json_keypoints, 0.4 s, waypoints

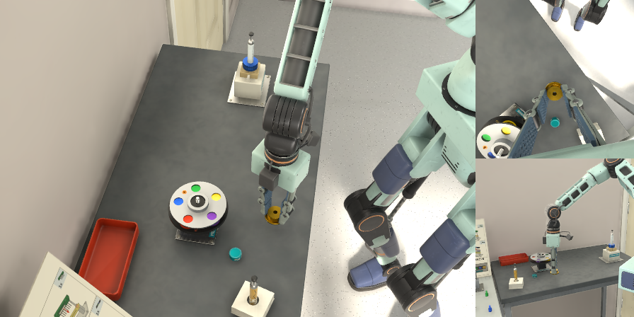R 492 36 67, 1 0 -100, -59 81 0, 31. Camera 817 684 1105, -22 -60 -77, -94 34 1
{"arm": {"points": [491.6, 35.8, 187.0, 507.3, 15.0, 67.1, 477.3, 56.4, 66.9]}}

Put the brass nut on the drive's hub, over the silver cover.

{"arm": {"points": [543.7, 13.8, 261.9, 553.7, -7.4, 142.0, 535.3, 34.5, 141.8]}}
